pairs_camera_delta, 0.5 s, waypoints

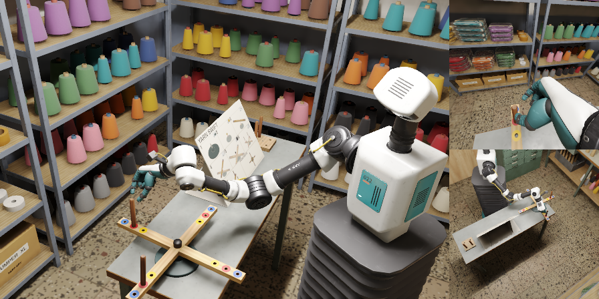R -290 148 1365, -48 87 14, -59 -44 68, 20, tips 15 23 124, 15 71 126, 7 43 74, -10 41 65, -22 40 58. Base. Camera 1044, 6 -85 -52

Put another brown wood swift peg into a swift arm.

position x=+4 y=-185 z=-13 rotation rx=-0.3 ry=+2.2 rz=+2.5 grip=+1 thumb thumb_x=+0 thumb_y=+0 thumb_z=+0 index index_x=+0 index_y=+0 index_z=+0 middle middle_x=+0 middle_y=+0 middle_z=+0 ring ring_x=+0 ring_y=-1 ring_z=+0 little little_x=+0 little_y=-1 little_z=+1 | base forward=+0 left=+0 turn_left=-0.1
